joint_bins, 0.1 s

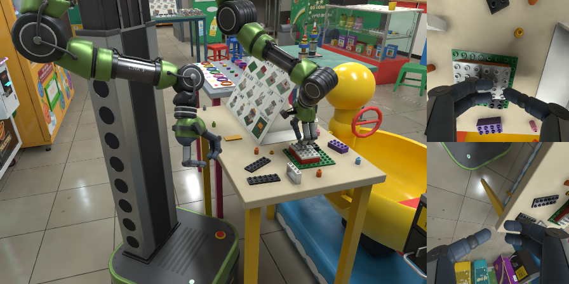R joints -43 -32 105 -26 -88 -16, 260 -152 84, 40 15 -90, 28 92 27, 19, tips 0 -19 130, 12 17 131, -12 17 131. L joints -18 15 53 -21 -102 -32, 457 142 45, 0 0 -100, -62 78 0, 15, tips 0 17 127, 12 -15 128, -12 -15 129. Torso joints 778. Base. Camera 605 -820 542, -39 80 -46, 90 43 -3

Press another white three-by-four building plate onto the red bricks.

128 128 128 128 128 128 38 128 128 128 128 128 128 128 128 128 128 129 125 128 130 129 31 128 127 127 128 129 128 128 128 128 128 128 128 128
